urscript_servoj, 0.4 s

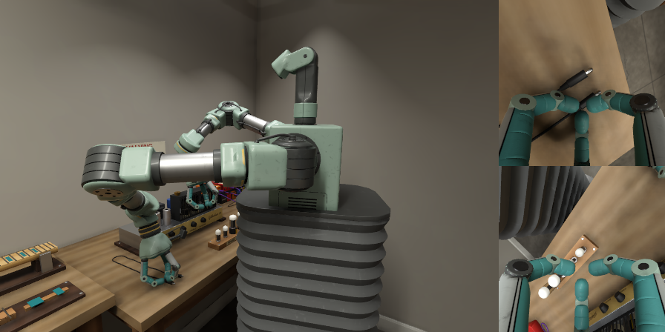R joints 114 26 -123 112 147 -76 100, 367 -100 161, -34 7 -94, 92 -20 -35, 20, tips 0 -18 133, 16 9 132, -15 9 133. L joints 91 23 -124 97 129 -80 76, 402 137 2, -33 7 -94, -92 21 34, 11, tips 0 15 129, 11 -6 130, -11 -6 129. Torso joints 423. Base. Camera 4 780 482, 22 -96 -17, -97 -23 1
servoj([1.9813, 0.4509, -2.1510, 1.9563, 2.5610, -1.3241, 1.7534]) # right
rq_move(219) # right
set_thumb([0.000, -0.018, 0.133]) # right
set_index([0.016, 0.009, 0.132]) # right
set_middle([-0.015, 0.009, 0.133]) # right
servoj([1.5937, 0.3990, -2.1599, 1.6894, 2.2445, -1.3939, 1.3192]) # left
rq_move(236) # left
set_thumb([0.000, 0.015, 0.129]) # left
set_index([0.011, -0.006, 0.130]) # left
set_middle([-0.011, -0.006, 0.129]) # left
set_torso([0.423])
set_base([0.000, 0.000, 0.0000])

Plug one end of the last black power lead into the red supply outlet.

servoj([1.9817, 0.4508, -2.1507, 1.9563, 2.5620, -1.3247, 1.7534]) # right
set_index([0.015, 0.009, 0.132]) # right
set_middle([-0.015, 0.008, 0.132]) # right
servoj([1.5891, 0.3929, -2.1608, 1.6856, 2.2380, -1.3895, 1.3242]) # left
rq_move(255) # left
set_thumb([0.000, 0.011, 0.129]) # left
set_index([0.006, -0.003, 0.127]) # left
set_middle([-0.007, -0.003, 0.127]) # left
set_base([0.000, 0.000, 0.0002])
